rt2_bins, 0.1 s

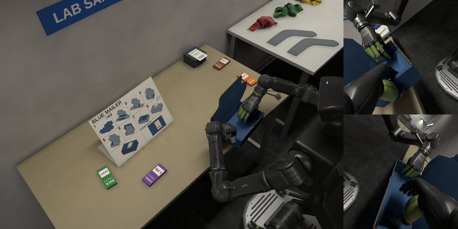R 423 -54 910, 0 3 -100, 5 100 3, 68, tips 15 5 125, 21 88 125, 4 88 126, -13 88 122, -28 90 109. L 413 115 875, -6 -6 -100, -2 100 -5, 3, tips 16 -37 124, 21 -55 126, 4 -54 125, -13 -53 121, -27 -52 109. Base. Camera -117 914 2186, 51 -40 -76, -68 -73 -7

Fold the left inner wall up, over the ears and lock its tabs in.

0 125 127 141 129 127 117 77 127 128 128 128 128 128 128 128 128 128 128 128 128 128 128 128 128 128 128 128 128 255 128 128 128 128 128 128 128 128 128 128 128 128 128 128 128 128 128 128
